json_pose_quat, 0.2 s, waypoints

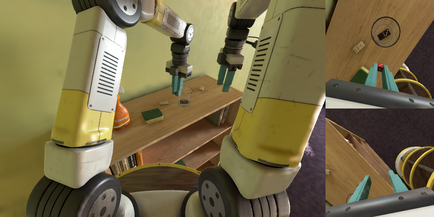R 531 -280 191, 1 0 -100, -100 -6 -1, 50. L 590 -89 124, -4 3 -100, -66 -75 0, 15. Camera -49 -4 516, 79 -2 -61, -3 -100 0
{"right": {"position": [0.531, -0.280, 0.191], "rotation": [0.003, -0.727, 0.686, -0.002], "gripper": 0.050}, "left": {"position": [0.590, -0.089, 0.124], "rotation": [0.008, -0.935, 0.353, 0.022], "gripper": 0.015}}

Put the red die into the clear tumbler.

{"right": {"position": [0.522, -0.288, 0.190], "rotation": [0.000, -0.727, 0.686, -0.001]}, "left": {"position": [0.654, -0.141, 0.124], "rotation": [0.003, -0.936, 0.353, 0.003], "gripper": 0.000}}
